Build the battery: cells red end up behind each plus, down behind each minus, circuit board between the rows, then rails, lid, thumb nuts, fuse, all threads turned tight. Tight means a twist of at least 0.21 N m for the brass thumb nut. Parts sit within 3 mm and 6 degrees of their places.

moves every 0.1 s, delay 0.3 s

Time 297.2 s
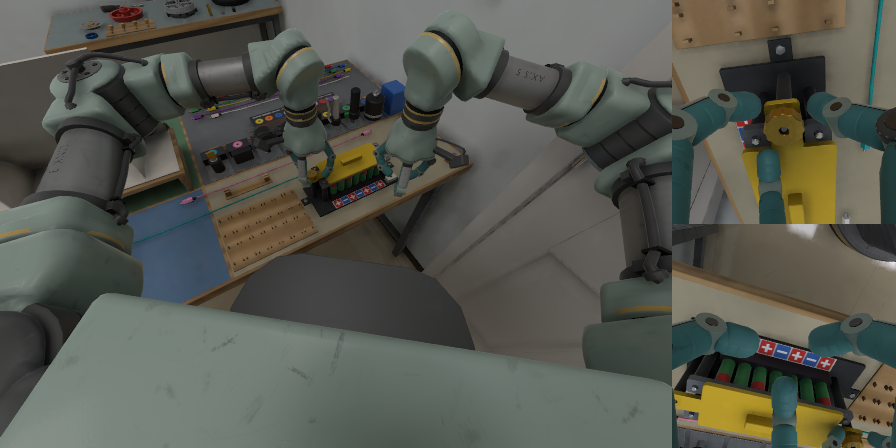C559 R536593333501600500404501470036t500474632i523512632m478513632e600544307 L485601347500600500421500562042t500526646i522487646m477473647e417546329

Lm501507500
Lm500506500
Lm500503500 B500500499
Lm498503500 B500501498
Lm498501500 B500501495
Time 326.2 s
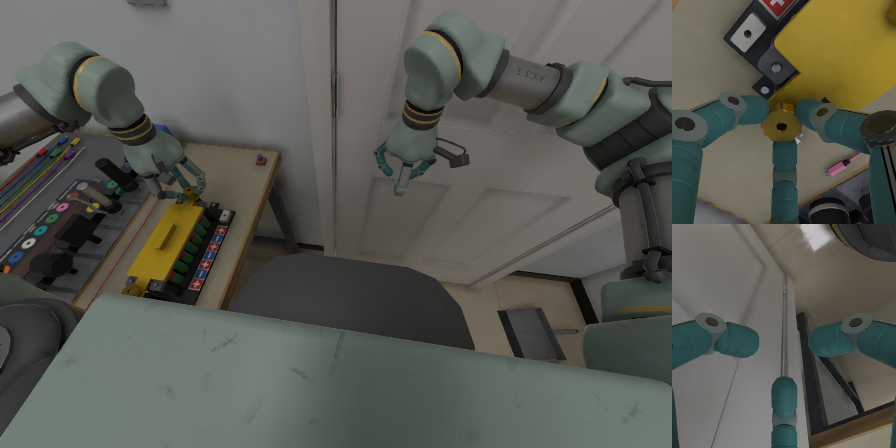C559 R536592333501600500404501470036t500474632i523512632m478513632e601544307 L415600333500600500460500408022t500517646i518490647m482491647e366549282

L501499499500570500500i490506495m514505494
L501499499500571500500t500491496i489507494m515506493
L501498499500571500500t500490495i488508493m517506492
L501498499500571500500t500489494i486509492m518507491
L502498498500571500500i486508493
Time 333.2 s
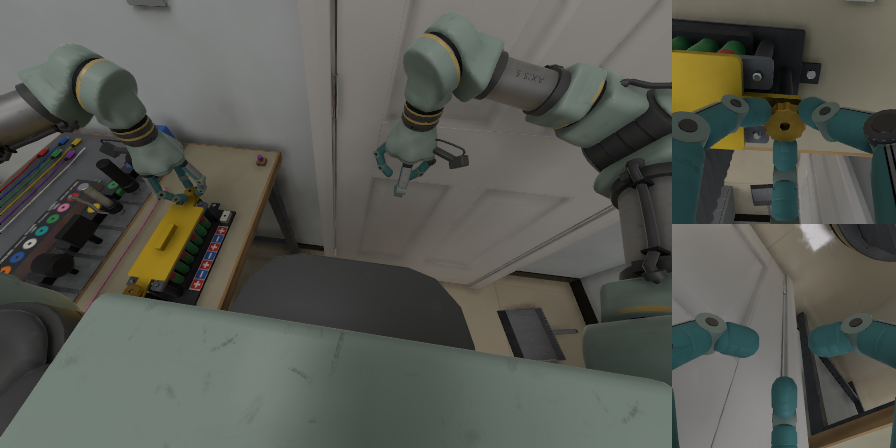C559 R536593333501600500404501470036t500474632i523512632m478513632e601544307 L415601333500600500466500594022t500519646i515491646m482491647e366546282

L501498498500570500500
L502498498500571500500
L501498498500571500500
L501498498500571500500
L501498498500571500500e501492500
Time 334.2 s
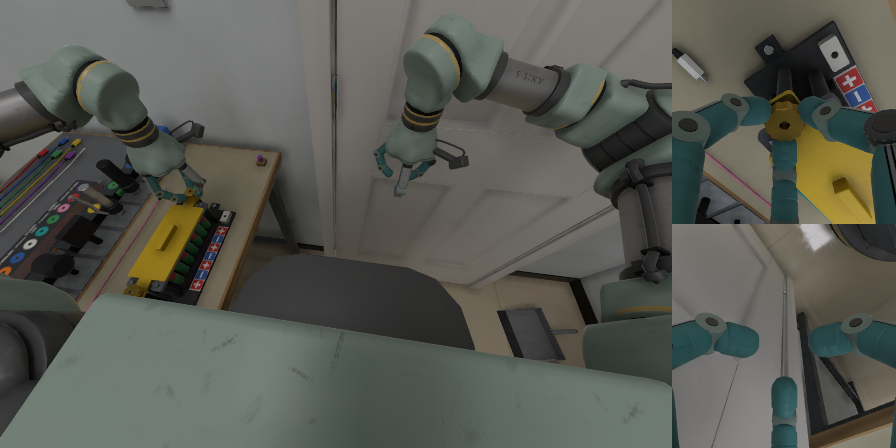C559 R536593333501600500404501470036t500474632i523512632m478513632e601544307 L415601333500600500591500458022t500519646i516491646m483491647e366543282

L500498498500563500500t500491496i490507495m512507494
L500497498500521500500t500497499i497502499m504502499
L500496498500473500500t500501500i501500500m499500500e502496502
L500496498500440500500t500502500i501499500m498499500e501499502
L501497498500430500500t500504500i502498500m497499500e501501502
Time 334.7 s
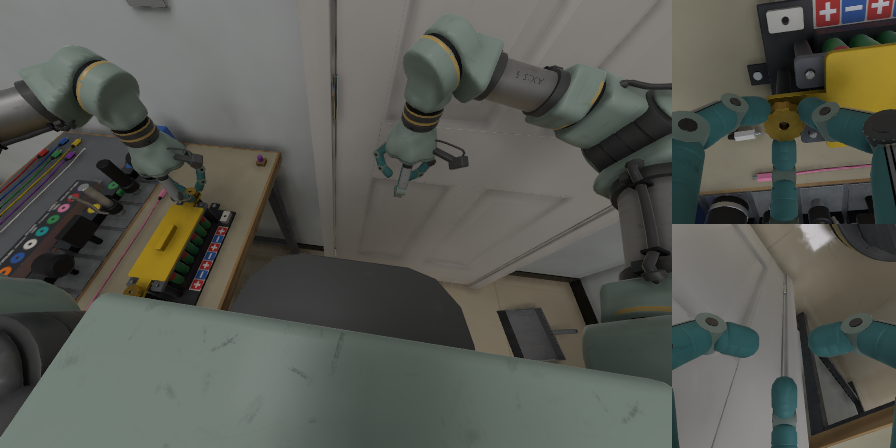C559 R536593333501600500404501470036t500474632i523512632m478513632e600544307 L415601333500600500519500402023t500519646i517490647m483490647e366542282

L501498499500429500500i501498499m497499500
L501499499500429500500
L500498499500429501500i500499499
L500498499500430501500i501499500
L501498499500430500500t500501500
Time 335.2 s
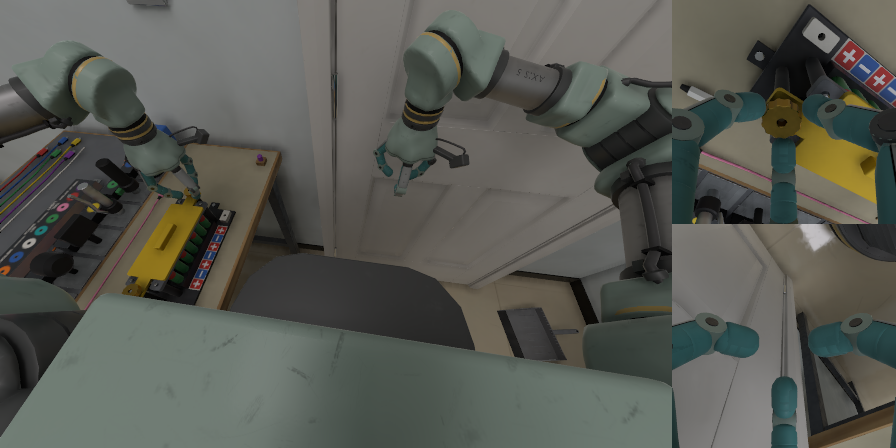C559 R536592333501600500404501470036t500474632i523512632m478513632e600544307 L415600333500600500594500466031t500523646i520489647m480488647e366542282

L501499499501430500500
L501499499500429500500
L501499499500429500500
L501498499500429500500e502501503
L501498499500429501500
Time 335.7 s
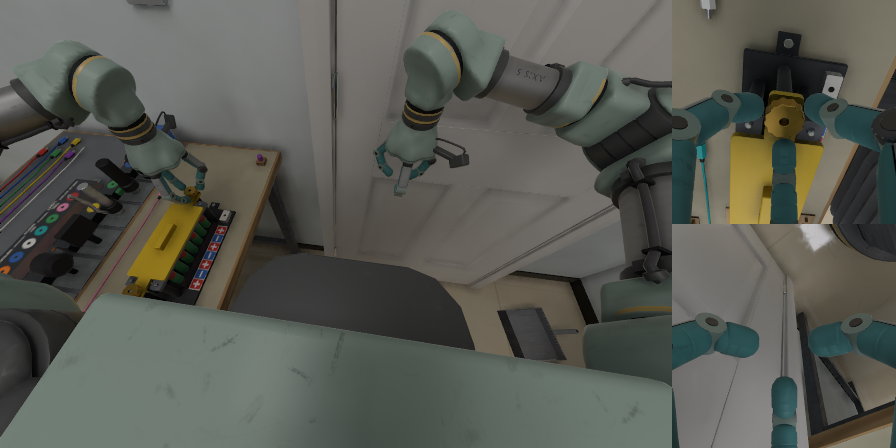C559 R536592333501600500404501470036t500474632i523512632m478513632e600544307 L415600333500600500579500561032t500524646i521488646m479488647e366544282

L501498499500429501500
L501499499500429500500
L501499499500430500500
L500499498500430500500
L501498498500429500500
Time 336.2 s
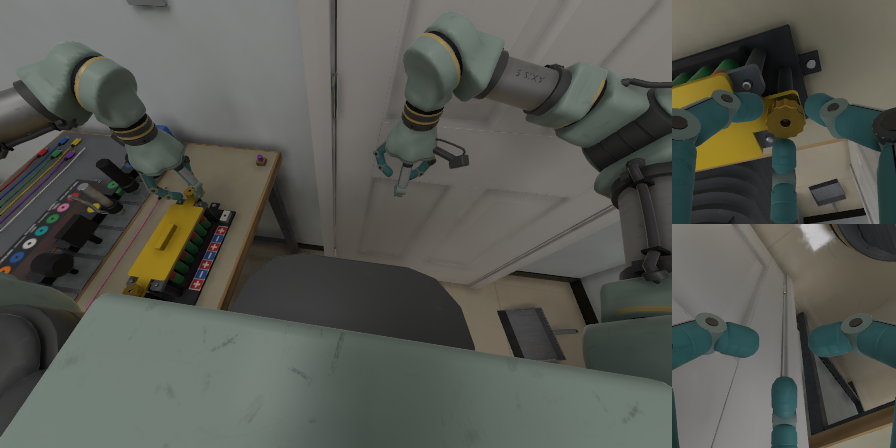C559 R536593333501600500404501470036t500474632i523512632m478513632e600544307 L415600333500600500468500595032t500524646i521488646m479488647e366546282

L501498499500429500500e500502502
L501498499500429501500
L501499499500430501500
L501499499500429500500
L501499499500429500500t500496500i496502500m505503499
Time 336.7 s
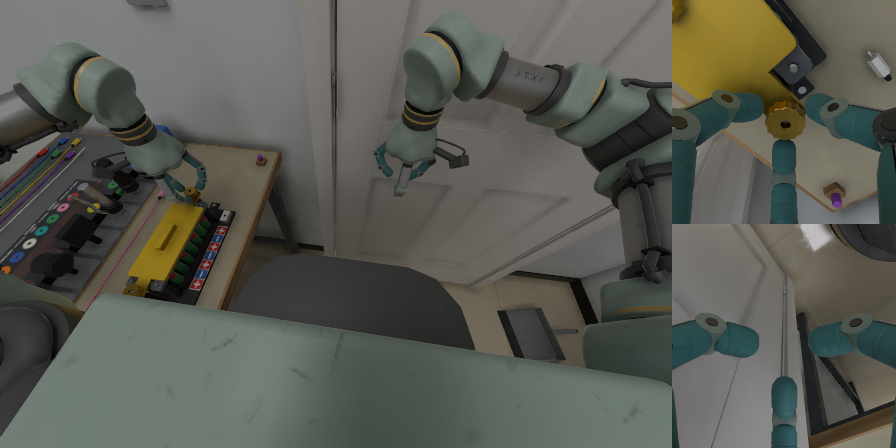C559 R536593333501600500404501470036t500474632i523512632m478513632e601544307 L415600333500600500401500513032t500524646i521488646m479488647e366547282

L500499499500429500500t500495500
L501500499500434500500i496502500m505503500
L501500498500454500500t500495500i496502500m500500499e501502502
Lt500498500i497501499m503502499
Lt500494497i492504496m509506495
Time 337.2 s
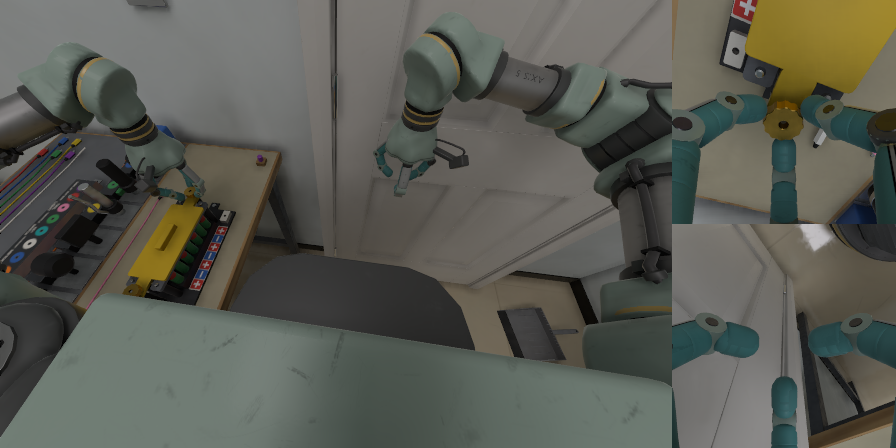C559 R536593333501600500404501470036t500474632i523512632m478513632e600544307 L415601333500600500444500417026t500520647i518490647m482489647e366550283

Lt500491495i487507493m515510492
Lt500493496i489505495m512509494
L501498499500504500500
L501498499500525500500
L500498499500548500500
L500498499501565500500m512506494
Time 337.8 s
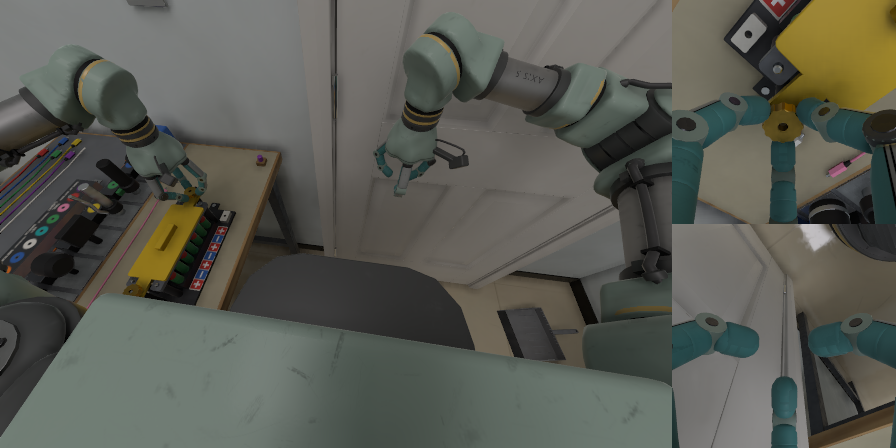C559 R536593333501600500404501470036t500474632i523512632m478513632e601544307 L415601333500600500461500408023t500518646i517491646m483490646e366550282

L500498499501569500500
L501498499501571500500t500492497i489506495m514506494
L501498499500571500500t500491496i488507494m515507493
Re499501500 L501498499500571500500t500490496i487508493m517508492e501494503
L501498499500571500500
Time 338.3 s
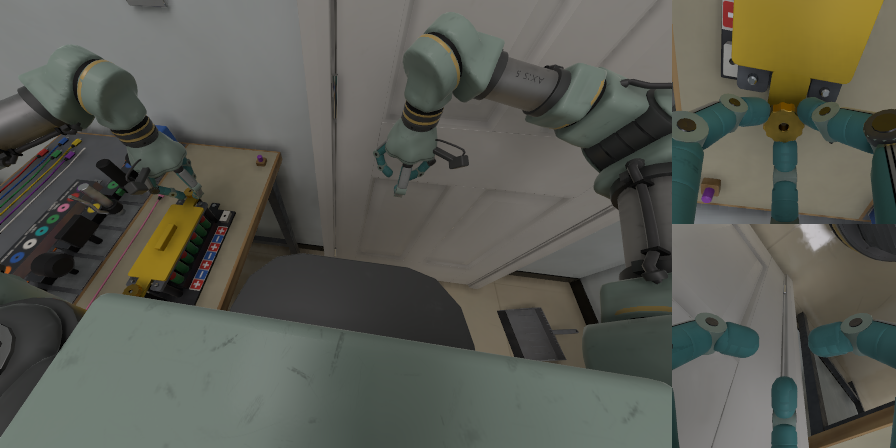C559 R536593333501600500404501470036t500474632i523512632m478513632e600544307 L415601333500600500406500465023t500519646i516490646m482490646e366549282

L501498499500571500500
L501498498500571500500t500489495i486507493
L501498498500571500500
L501498498501571500500
L501498498501571500500
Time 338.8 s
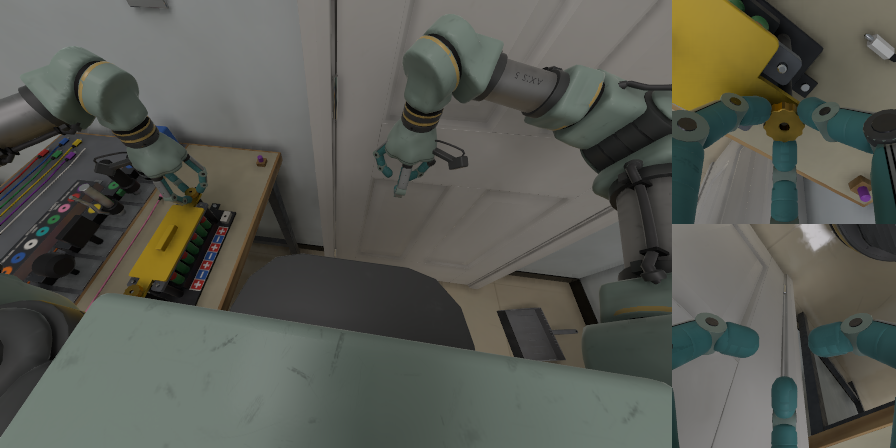C559 R536593333501600500404501470036t500474632i523512632m478513632e601545307 L415602333500600500428501570022t500519646i517491646m483491646e366547282

L501498498500570500500
L501498498500570500500
L501498498500571500500
L501498498500571500500
L501498498500571500500
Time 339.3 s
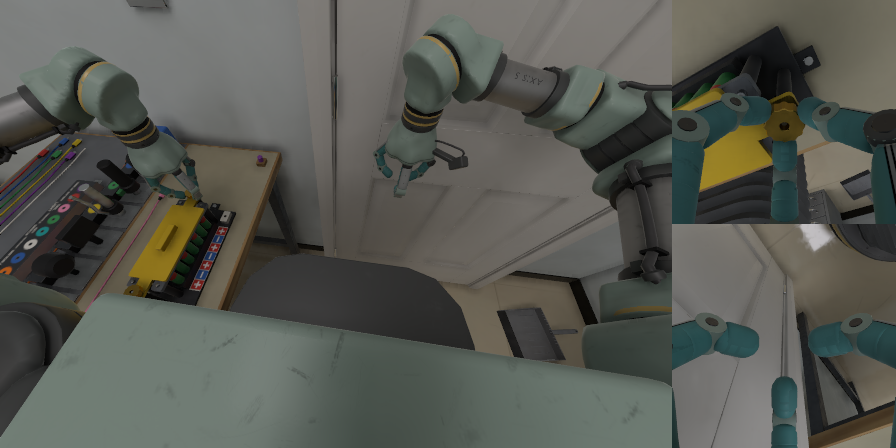C559 R536593333501600500404501470036t500474632i523512632m478513632e601545307 L415602333500600500521500598022t500519646i516491646m483491646e366546282

L501498498500571500500
L501498498500571500500e502493501
L500498498500571500500
L500498498500570500500
L500498498500570500500
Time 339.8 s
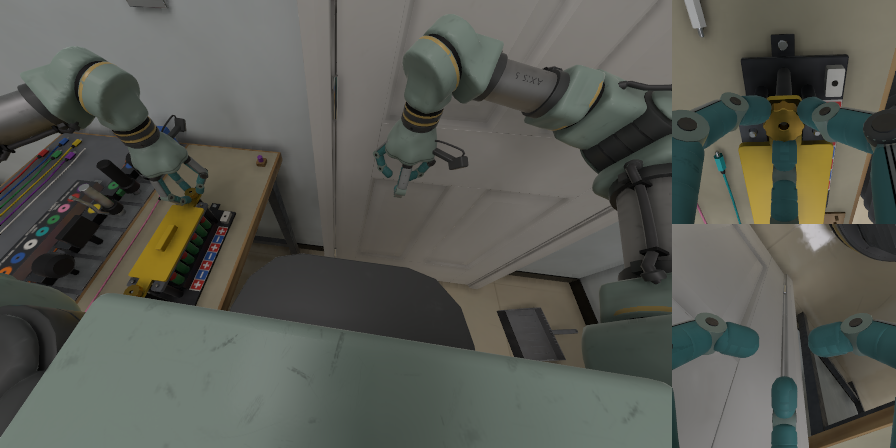C559 R536593333501600500404501470036t500474632i523512632m478513632e601545307 L415602333500600500599500513022t500519646i517491646m483491646e366544282

L500498498500570500500
L500498498500571500500i485506493m516507492
L500498498500563500500t500492497i489504495m512506495
L500497498500521500500t500497499i496502498m504502498
L500496499500474500500t500501500i501500500m499500500e502498503
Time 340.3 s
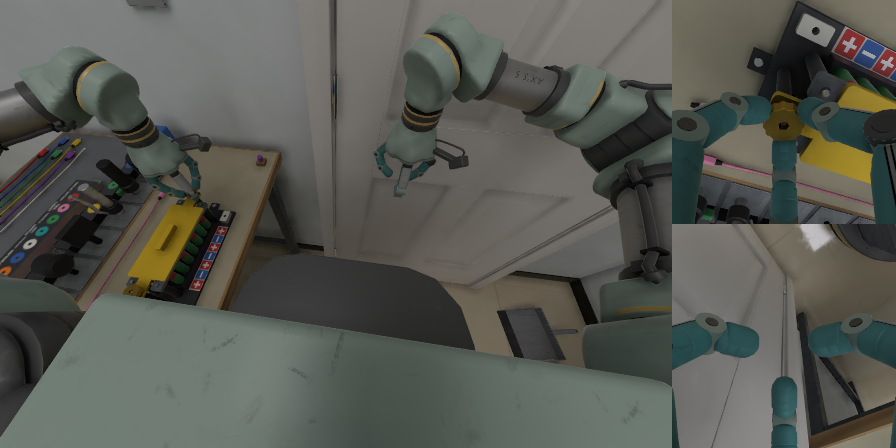C559 R536593333501600500404501470036t500474632i523512632m478513632e600545307 L415602333500600500555500416022t500519646i517491646m483490646e366542282

L500496499500440500500t500503500i502500500m498500500e502499503
L501497499500431500500t500504500i502498500m497500500e502499503
L501498499500429500500m497499500
L501498499500429501500
L501498499500429501500
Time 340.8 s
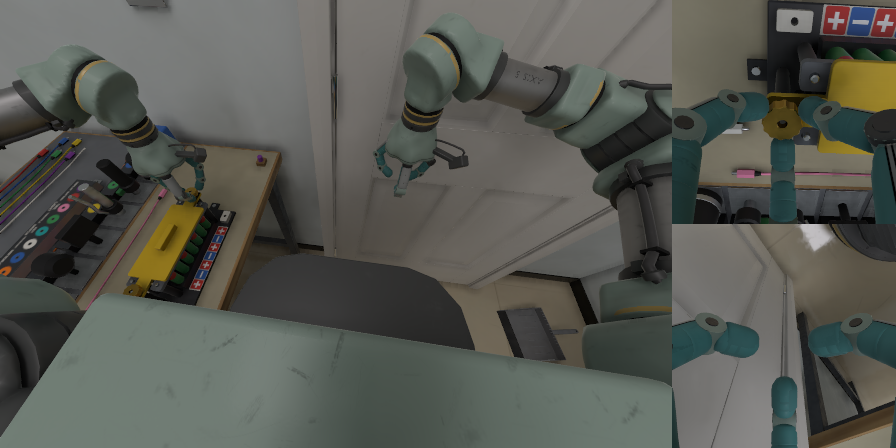C559 R536593333501600500404501470036t500474632i523512632m478513632e600545307 L415601333500600500561500421027t500521646i520491647m482489647e366542282

L501499499500429500500t500501500i500499500
L501499499500430500500
L500499498500429500500
L501498498500429500500
L501498499500429500500
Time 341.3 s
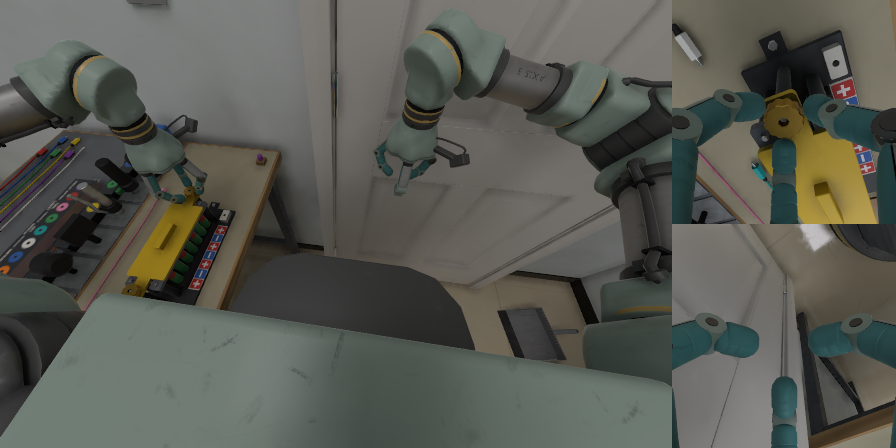C559 R536592333501600500404501470036t500474632i523512632m478513632e600544307 L415600333500600500598500521031t500524646i521489647m479488647e366543282

L501498499500430501500
L501499499500430501500
L501499499500430501500e501501502
L501498499500429500500
L501498499500429500500
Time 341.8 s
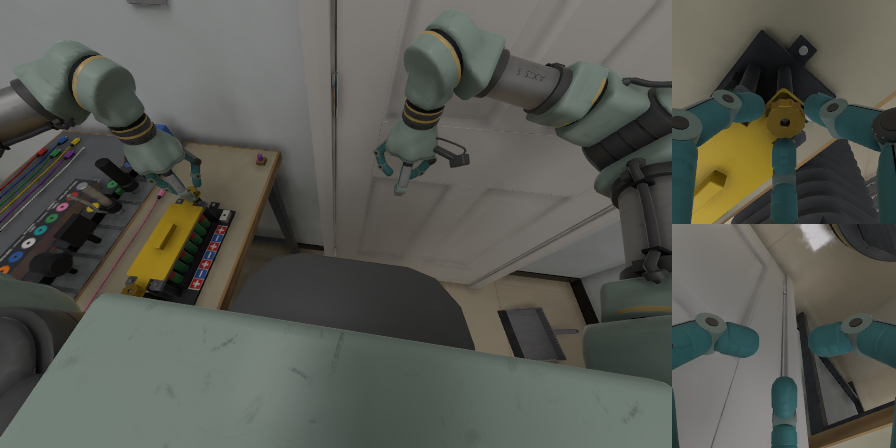C559 R536592333501600500404501470036t500474632i523512632m478513632e600544307 L415600333500600500524500597032t500524646i521488647m479488647e366545282

L501499499500429500500
L501499499500429500500
L501498499500429501500
L501498499500429501500
L501498499500430501500e500503502
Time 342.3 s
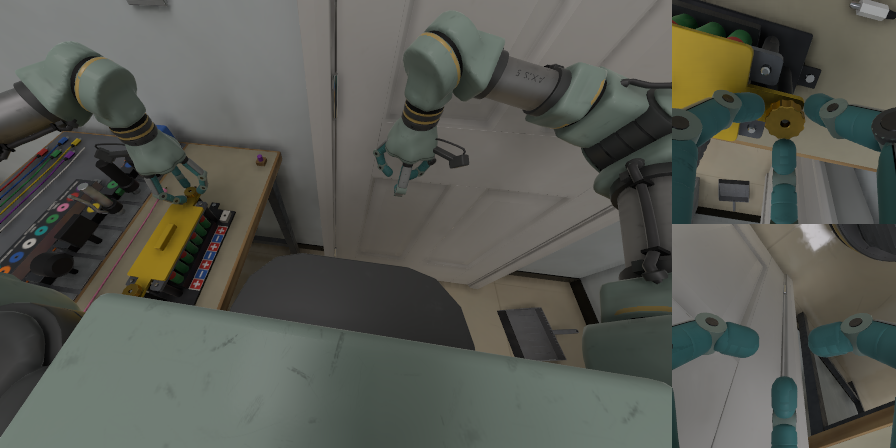C559 R536593333501600500404501470036t500474632i523512632m478513632e600544307 L415600333500600500430500572032t500524646i521488647m479488647e366546282

L501499498500430500500
L500500498500429500500t500496500i496502500m504502500
L500500499500429500500i495502500m505502500
L500500499500433500500t500496500i495502500m505502500
L501499499500454500500t500496501i498501500m500500499
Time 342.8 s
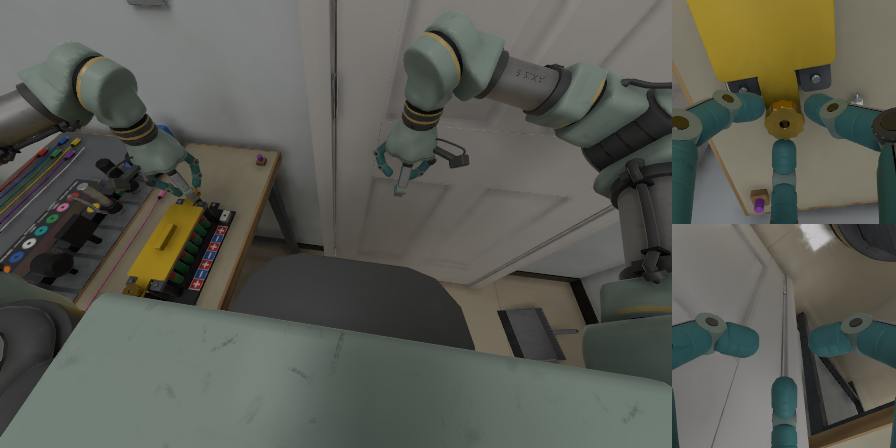C559 R536593333501600500404501470036t500474632i523512632m478513632e600544307 L415600333500600500405500469032t500524646i521488647m479488647e366548283

Lt500499500i498501499m502502499
Lt500496498i492504496m507506496
Lt500492495i486507493m514510493
Lt500491495i485507493m514510493
L501498499500504500500t500491496m514509493
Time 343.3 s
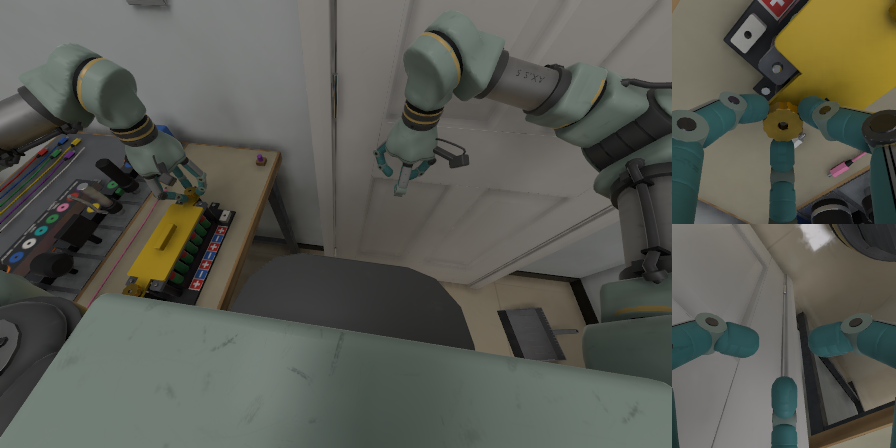C559 R536593333501600500404501470036t500474632i523512632m478513632e600544307 L415601333500600500461500408025t500520647i518490647m482488647e366550283

L501498498501525500500i485506493
L501498498501548500500e500493502
L501498498500565500500t500490496m515507493
L501498499500569501500
L501498499500571500500i485508492m517507491
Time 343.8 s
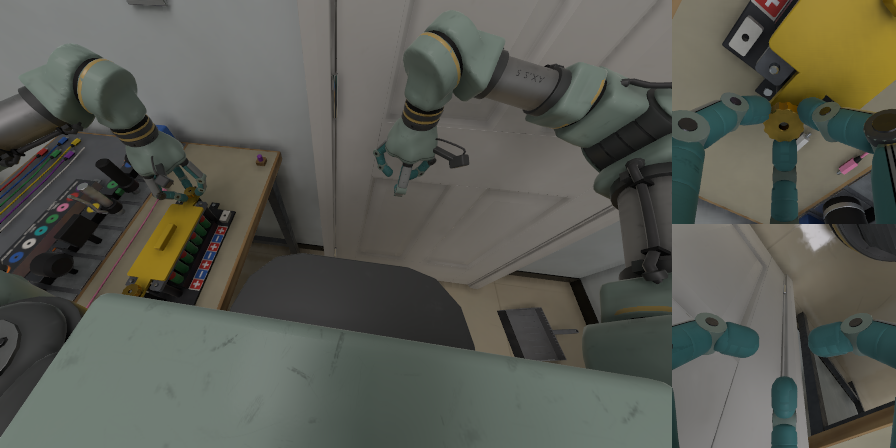C559 R536593333501600500404501470036t500474632i523512632m478513632e600544307 L415601333500600500438501422022t500519646i516491646m482491646e366549282

L501498499500571500500t500490495
L501498499500571500500m517507492
L501498498500571500500
L501498498500571500500
L501498498500571500500
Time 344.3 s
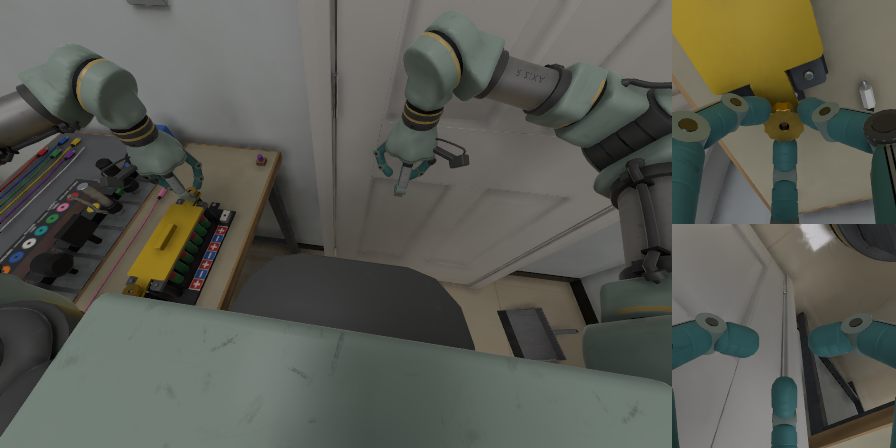C559 R536593333501600500404501470036t500474632i523512632m478513632e601544307 L415601333500600500400500510022t500519646i516491646m482491646e366547282

L501498498500570500500
L501498498500571500500
Re499500500 L501498498500571500500e501494502
L501498498500571500500t500489495m517506492
L501498498500571500500
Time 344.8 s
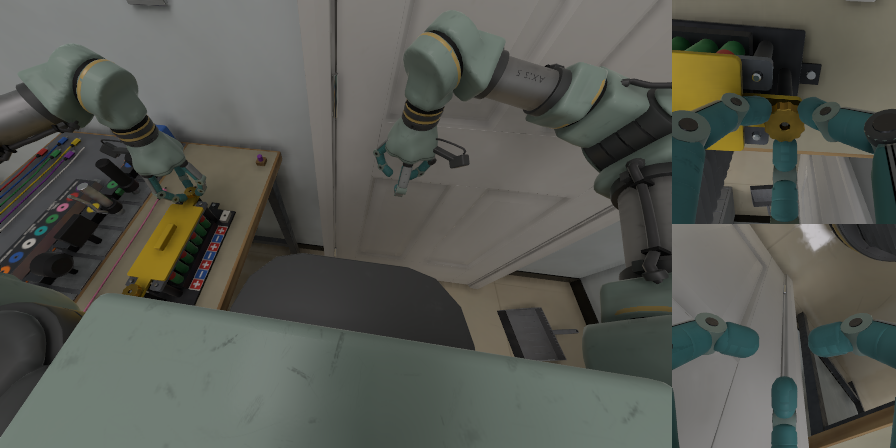C559 R536593333501600500404501470036t500474632i523512632m478513632e601544307 L415601333500600500476500597022t500519646i516491646m483491646e366546282

L501498498500571500500
L501498498500571500500
L501498498500570500500
L501498498500570500500
L501498498500571500500
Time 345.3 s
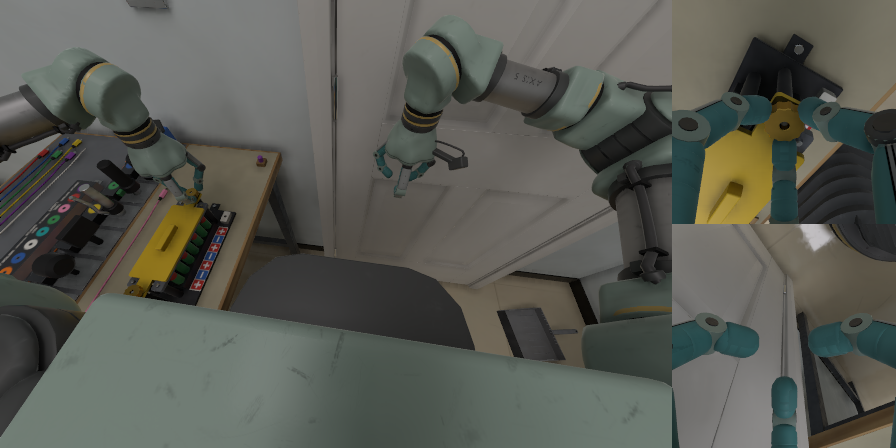C559 R536594333501600500404501470036t500474632i523512632m478513632e601545307 L415602333500600500577500563022t500519646i517492646m483490646e366545282

L501498498500571500500
L501498498500571500500
L500498498500571500500e502494501
L500498498500571500500
L500498498500571500500
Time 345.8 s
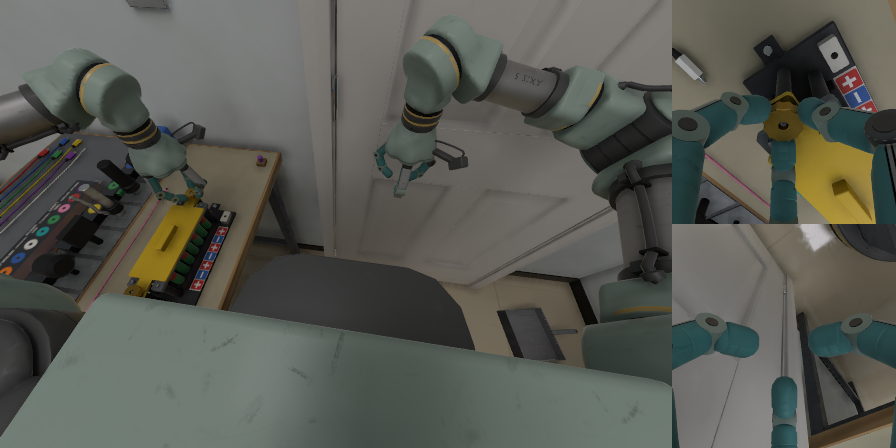C559 R536593333501600500404501470036t500474632i523512632m478513632e600545307 L415602333500600500591500458022t500519646i517491646m483490646e366544282

L501498498499562500500t500492497i487505495m512505495
L501497499499521500500t500498499i496502498m504502498
L501496499500474500500t500501500i501500500m499500500
L501496499500441500500t500503500i502500500m498499500
L501497499500431500500t500503500i502498500m497499500
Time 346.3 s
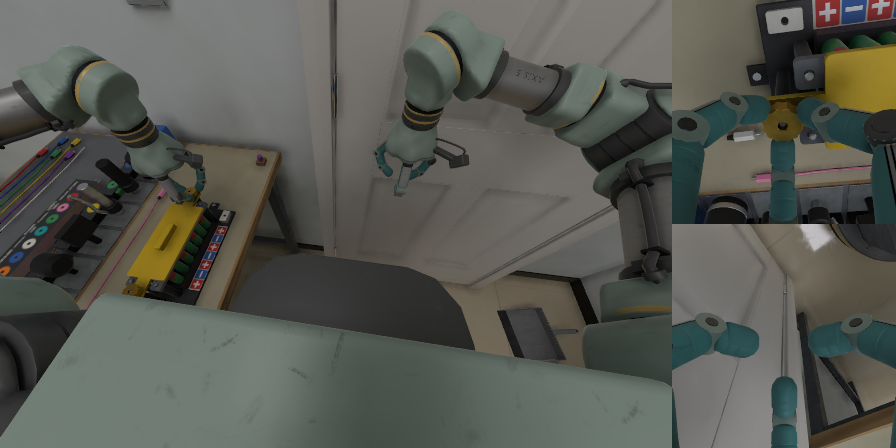C559 R536593333501600500404501470036t500474632i523512632m478513632e600544307 L415601333500600500520500402023t500519646i517491647m483489647e366541282

L500498499500429500500
L500499499500429501500e501500502
L500498499500429501500i501499500
L501498499500429500500t500501501i501499500m499500500
L501498499501429500500
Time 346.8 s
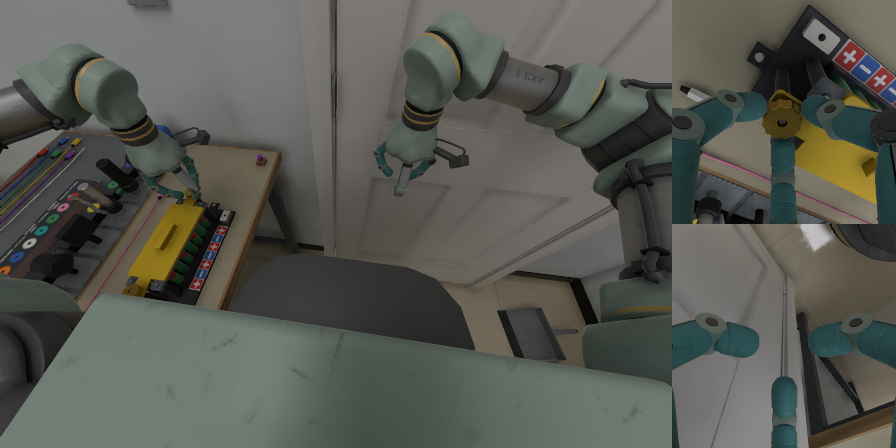C559 R536593333501600500404501470036t500474632i523512632m478513632e600544307 L415601333500600500594500466030t500522646i520489647m480488647e366543282

L501499498501429500500t500502501i500499500
L501499498500430501500t500501500
L501499499500430500500
L501498499500429500500
L501498499500429500500
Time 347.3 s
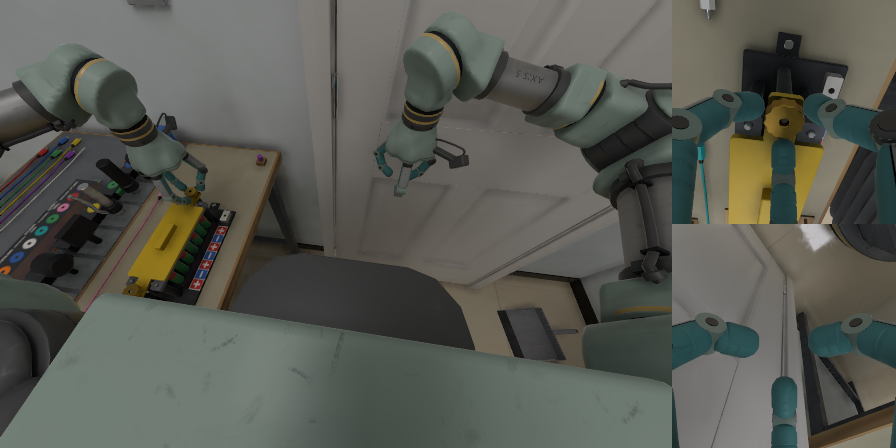C559 R536593333501600500404501470036t500474632i523512632m478513632e600545307 L415601333500600500572500570032t500524647i521488647m479488647e366544282

L501498499500429500500e502501502
L501499499500429500500
L501498499500429500500
L501499499500430500500
L501499499500430500500
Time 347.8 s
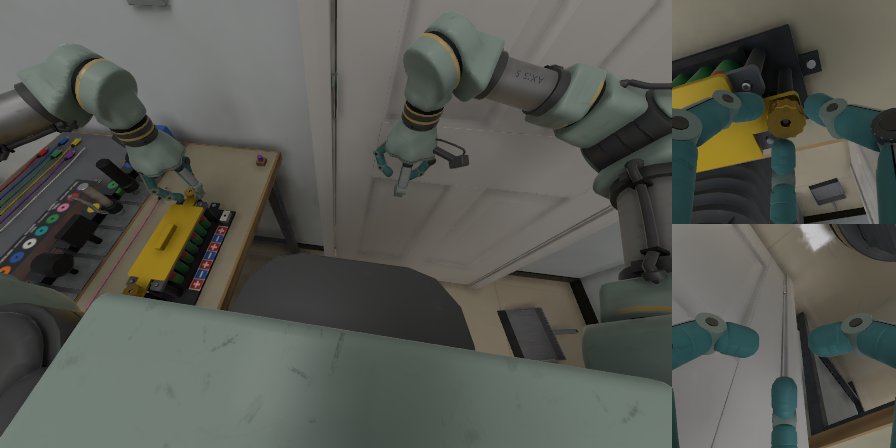C559 R536593333501600500404501470036t500474632i523512632m478513632e600545307 L415601333500600500468500595032t500524647i521488647m479488647e366546282

L501499499500429501500
L501498499500429501500
L501498499500429500500
L501499498500429500500e500502502
L500499499500429500500t500496500i496502500m504503500
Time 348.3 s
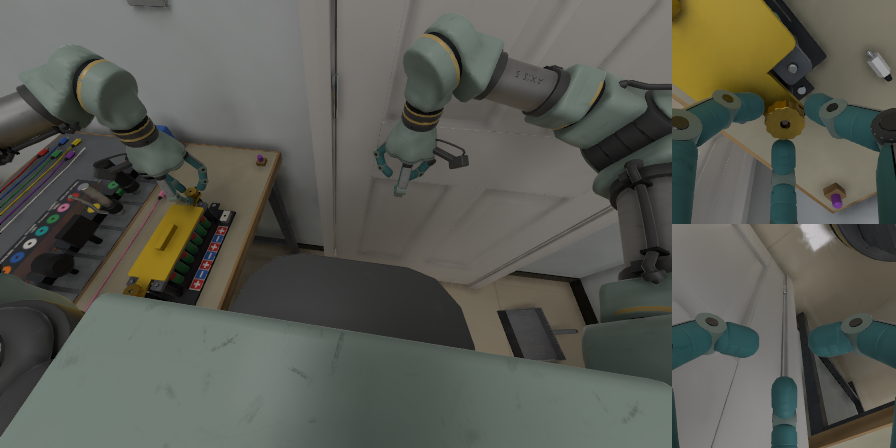C559 R536593333501600500404501470036t500474632i523512632m478513632e600545307 L415601333500600500401500513032t500524647i521488647m479488647e366548283

L500499499500430500500t500495500i495503500m505503500
L501500499500434500500t500495500i495503500
L501500498500454500500t500495500i495503500m501501500
Lt500497499i495502498m504504498
Lt500493497i490504495m510508495
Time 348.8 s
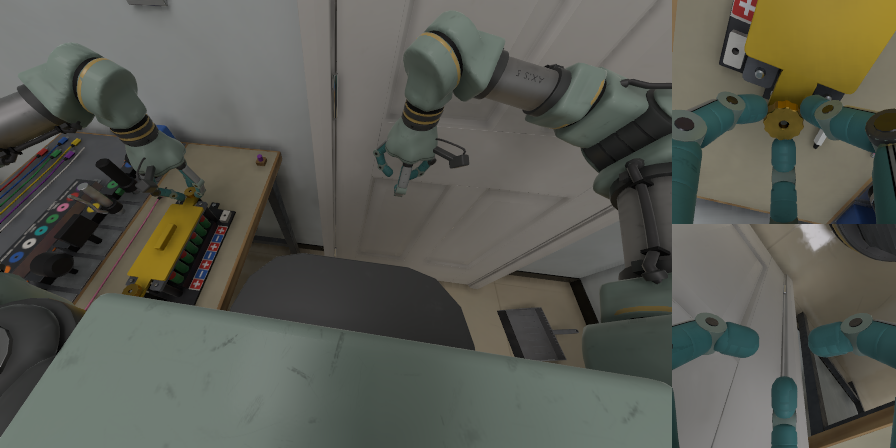C559 R536593333501600500404501470036t500474632i523512632m478513632e600544307 L415601333500600500444500417025t500520647i518490647m482489647e366549283

Lt500490495i486507492m515511492
L500499499500500500500t500492496i488506494m512509494
L501498499500504500500t500492496i488506494m512509493
L501498499500524500500t500491496i487506494m513510493
L501498498500547500500t500490495i486506492m514510492
L500498498500563500500t500491496i488506494m513509493
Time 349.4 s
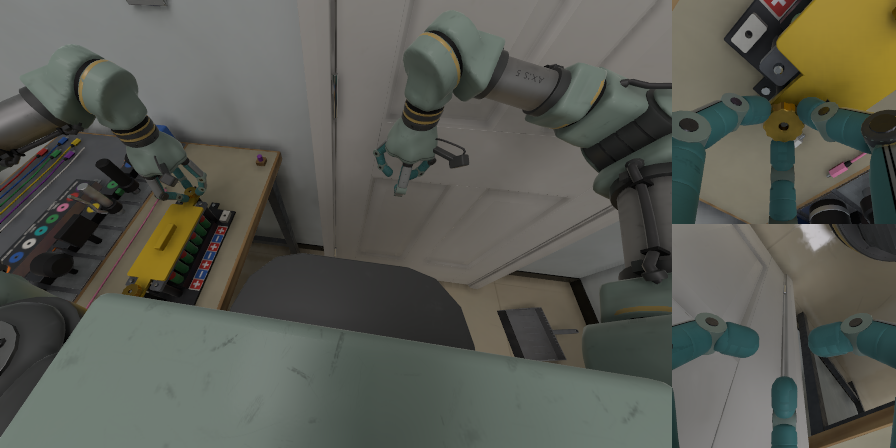C559 R536593333501600500404501470036t500474632i523512632m478513632e600544307 L415601333500600500461500408022t500519646i517491647m483489647e366550283

L500498499500568500500i488507494
L500498499500569500500t500489495i487509493m516510491
Re499501499 L501498499500569500500t500488494i485510491m518510490e501494502
L501498499501569500500t500487493i484510490m519511489
L501498499500570500500
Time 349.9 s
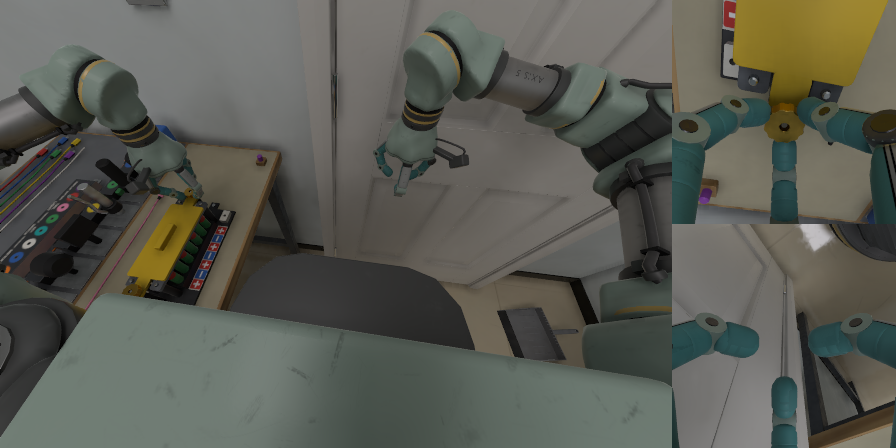C559 R536593333501600500404501470036t500474632i523512632m478513632e600544307 L415601333500600500411500454022t500519646i515490646m482490647e366549282

L501498499500570500500i484510491
L501498499500569500500
L501498499500569500500
L501498499500569500500
L502498499500569500500
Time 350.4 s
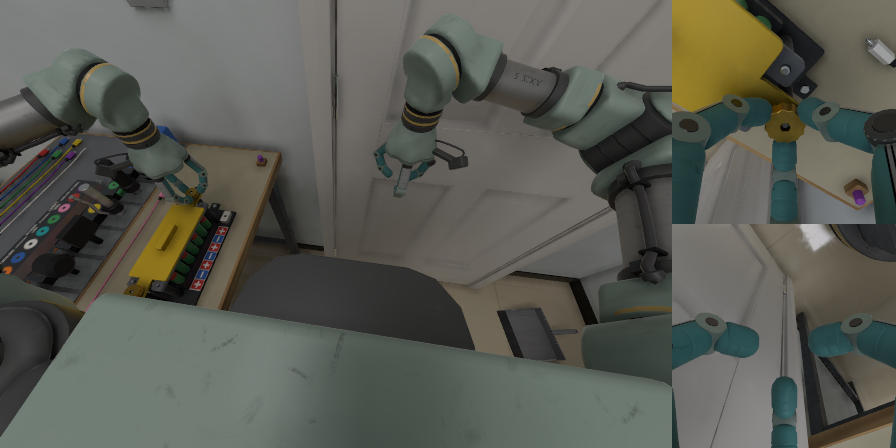C559 R536593333501600500404501470036t500474632i523512632m478513632e601545307 L415602333500600500425500567022t500519646i515491646m483490646e366547282

L502498498500569500500
L502498498500570500500
L502498498500570500500
L502498498500569500500
L502498498500567500500
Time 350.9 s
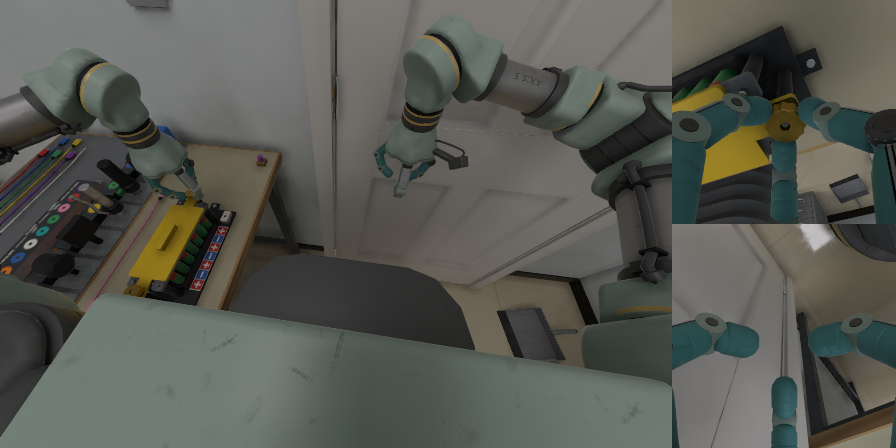C559 R536593333501600500404501470036t500474632i523512632m478513632e601545307 L415602333500600500524500597022t500519646i516492646m483490646e366546282

L501498498500558500500
L501498497500548500500
L501498497500540500500
L501498497499537500500e502494501
L501498497499537500500
